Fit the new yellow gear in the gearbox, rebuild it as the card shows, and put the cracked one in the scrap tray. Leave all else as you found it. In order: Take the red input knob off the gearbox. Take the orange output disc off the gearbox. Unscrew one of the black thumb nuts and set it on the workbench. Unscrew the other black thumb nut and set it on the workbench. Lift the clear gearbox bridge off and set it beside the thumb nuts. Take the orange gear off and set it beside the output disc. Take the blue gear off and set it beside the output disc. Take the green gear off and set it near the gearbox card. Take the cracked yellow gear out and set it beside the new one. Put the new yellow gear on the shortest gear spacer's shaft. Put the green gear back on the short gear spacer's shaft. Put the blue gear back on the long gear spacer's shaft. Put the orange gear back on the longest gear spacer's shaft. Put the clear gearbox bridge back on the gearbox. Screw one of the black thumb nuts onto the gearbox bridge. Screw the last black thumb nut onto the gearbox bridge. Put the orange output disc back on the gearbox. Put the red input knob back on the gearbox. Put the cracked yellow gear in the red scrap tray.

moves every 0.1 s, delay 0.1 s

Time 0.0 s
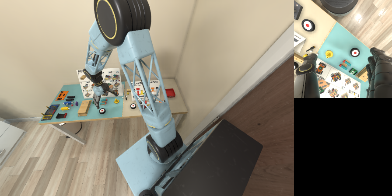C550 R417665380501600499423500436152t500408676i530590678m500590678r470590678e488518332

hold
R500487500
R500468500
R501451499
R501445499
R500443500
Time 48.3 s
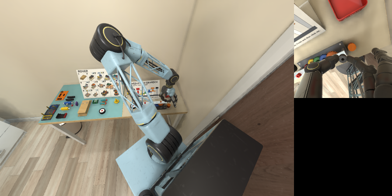C550 R548682393500600499597499476019t500477675i530594676m500519677r470598675e467540353

R500498501501459500500
R500496500500475500500e517485492
R500495500e512489493
Re506494496
hold
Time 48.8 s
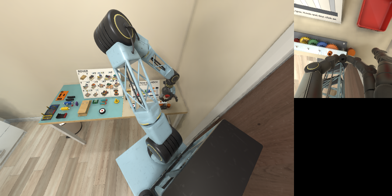C550 R548680393500600500597500524019t500477675i530594676m500519677r470598675e475533349

hold
hold
R500493500e507492492
R499488500500501500500e512485485
R494488498500505500500e503489485
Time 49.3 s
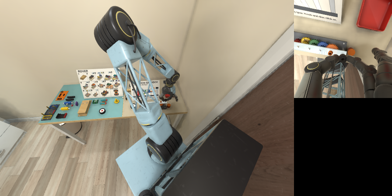C550 R548678393500600500597500523019t500477675i530594676m500519677r470598675e478529346

R485493498500510500500
R471494498500513500500
R460493496500514500500
R453492494499513500500e482491464
R451493494499513500500e500481460
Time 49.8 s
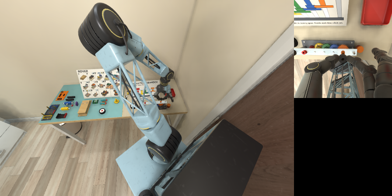C550 R532674391501600500600499501019t500477675i530594676m500519677r470598675e468527333

R453492495500513500500e501483462
R453493496500512501500
R451495495500512501500
R452496495500513500500
R451497495500513500500
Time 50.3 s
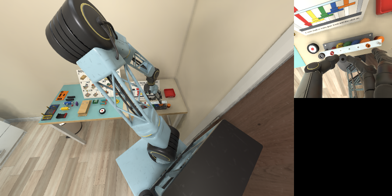C550 R506670389501600500597499477019t500477675i530594676m500519677r470598675e460525314

R450500495499513501500
R450505495499513501500e470516476
R450509495500513501500e470518478
R449515495500513501500e477514483
R450520495500513501500e478515488
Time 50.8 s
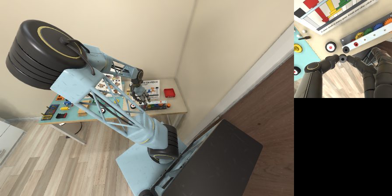C550 R479674386501600500589499454019t500477675i530594676m500519677r470598675e445533302

R451524496500513501500
R450527495500513500500
R450528495500513500500
R450528495500513501500
R452528495500513501500
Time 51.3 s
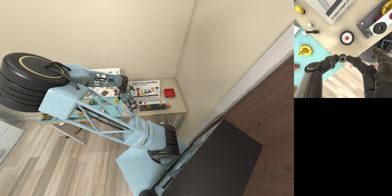C550 R452688383502600500574499433019t500477675i530594676m500519677r470598675e429547295

R455529496500513501500
R465528497501513501500
R477524498501513501500
R488517499500509501500e490516500
R496511500e495508503
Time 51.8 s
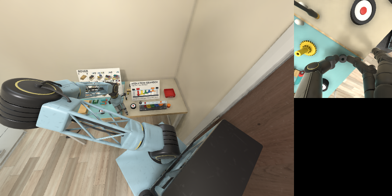C550 R436701381501600500558499418019t500477675i530594676m500519677r470598675e419560291

R500505501e498503503
R501501501
hold
hold
Rt500510496m500485494
Rt500502499m500497499
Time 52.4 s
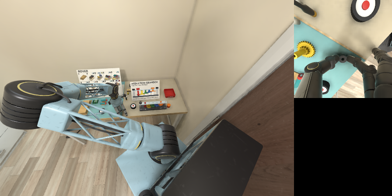C550 R436703381501600500557499418019t500477675i530594676m500519677r470598675e418561292

Rt500499500m500501500
hold
Rt500499500
R500499500t500499500m500500499
R500495500t500495500i500504498m500504500r500503498
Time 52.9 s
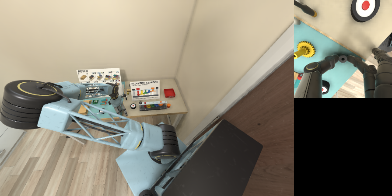C550 R436702381501600500557499418024t500475676i530594676m500522678r470598675e419561292

R501489500500502500500t500494500i500516492m500506500r500514492
R506485501500508500500i500518490r500519488
R512483501500514500500t500498500i500521487r500516489
R521482502500517500500i500516489m500501500r500513490
R530481503500517500500i500511492r500509493
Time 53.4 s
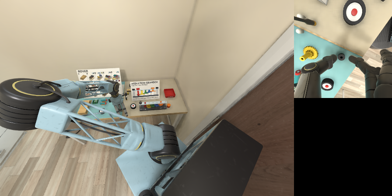C550 R441695382501600500542500409035t500470676i530618662m500528678r470618663e421557290

R535480505500517500500i500506495r500506495
R538481505500517500500r500503497e506493506
R538481505499517500500
R538482505499517499500r500504496
R539483505500518499500r500503497
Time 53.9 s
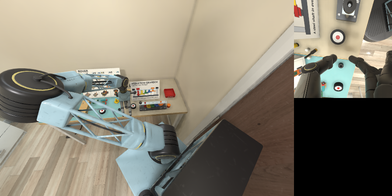C550 R460684384500600500511500401035t500470676i530624657m500528678r470621661e425552294

R538485504500517499500
R538487504499517499500
R538489505499517499500r500503497
R536492505500517500500r500503497
R533495504500517500500r500503497e500505518
